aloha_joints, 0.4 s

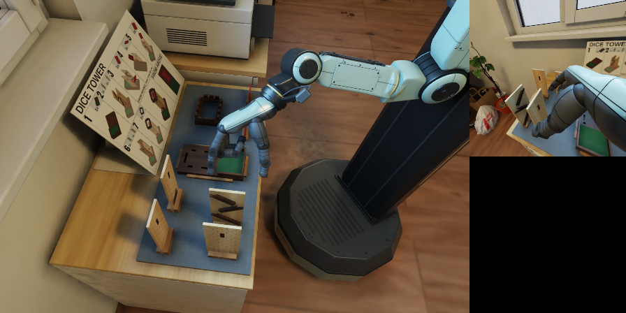R joints 20 -10 115 32 -60 17, 558 -15 939, 33 59 -74, 89 -46 3, 67, tips 19 -3 148, 20 114 150, 8 53 90, -14 49 80. Torso joints 730. Base. Camera 735 295 1527, -26 -49 -83, -90 44 3
[0.353, -0.173, 2.014, 0.558, -1.041, 0.289, 0.58, 0.019, -0.003, 0.148, 0.020, 0.114, 0.150, 0.008, 0.053, 0.090, -0.014, 0.049, 0.080, 0.730, 0.000, 0.000, 0.000]

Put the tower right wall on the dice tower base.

[0.351, -0.174, 1.792, 0.696, -0.800, 0.244, 0.58, 0.020, -0.003, 0.148, 0.020, 0.114, 0.150, 0.007, 0.052, 0.090, -0.014, 0.048, 0.080, 0.730, 0.000, 0.000, 0.000]
